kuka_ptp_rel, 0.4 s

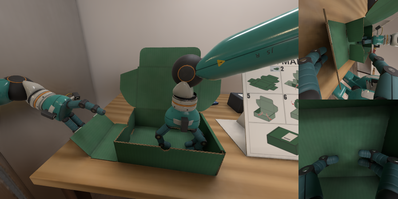R joints 90 32 -94 86 -94 67 -17, 454 -41 2, 1 0 -100, 1 -100 0, 42, tips 0 -30 129, 12 29 130, -12 29 130. L joints 30 54 -21 84 -63 71 -92, 459 224 66, 8 -87 -49, -16 -50 85, 106, tips 0 62 146, 12 -61 147, -12 -61 147. Torso joints 480. Base. Head 8 23. Camera 198 13 271, 91 13 -39, 14 -99 0

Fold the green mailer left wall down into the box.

R: GRIP(51.9)
L: PTP_REL {A1 0.70, A2 -1.24, A3 -1.48, A4 2.67, A5 -1.79, A6 -2.69, A7 3.12}
L: GRIP(106.0)
